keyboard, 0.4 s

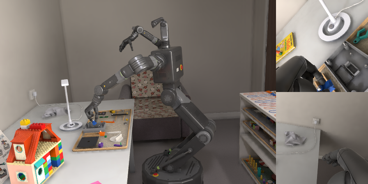R -122 218 2476, -12 91 -40, -96 0 29, 96, tips 15 -12 123, 21 106 124, 4 106 125, -13 107 122, -28 104 102. L -332 596 1683, 14 99 -6, 97 -15 -19, 2, tips 16 -36 124, 17 -61 125, 6 -45 62, -10 -43 56, -22 -42 51. Base. Camera 696, -2 24 97, 100 7 0

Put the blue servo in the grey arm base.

L> a1 r3 w15 e16 x2
